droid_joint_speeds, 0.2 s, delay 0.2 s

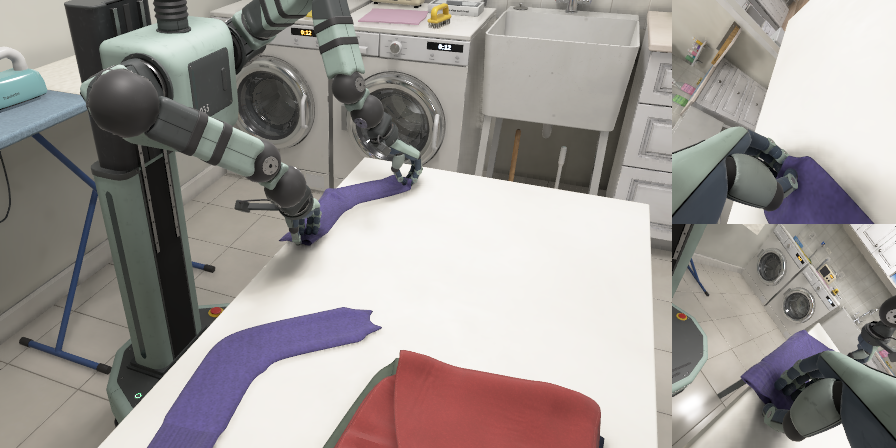R joints 119 47 38 116 18 -27 -116, 387 -131 12, -2 8 -100, -15 99 8, 21, tips 14 27 102, 17 59 104, 3 63 104, -10 65 102. L joints 130 -10 20 110 40 -1 56, 504 174 10, -2 -2 -100, -70 -71 3, 2, tips 14 -39 98, 17 -52 103, 4 -56 103, -10 -61 102. Torso joints 647. Base. Camera 851 -1041 640, -34 79 -51, 92 39 -1

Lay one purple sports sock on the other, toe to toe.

[-0.04, -0.01, 0.02, -0.02, -0.04, 0.00, 0.01, 0.95, 0.006, 0.075, -0.023, -0.004, -0.043, -0.010, 0.000, -0.026, -0.006, 0.000, -0.009, 0.000, -0.01, 0.00, 0.01, 0.01, -0.01, 0.01, 0.02, 0.85, -0.001, 0.045, 0.015, 0.004, -0.027, 0.008, 0.000, -0.010, 0.010, 0.000, -0.013, 0.000, 0.000, 0.000, 0.000, 0.00]
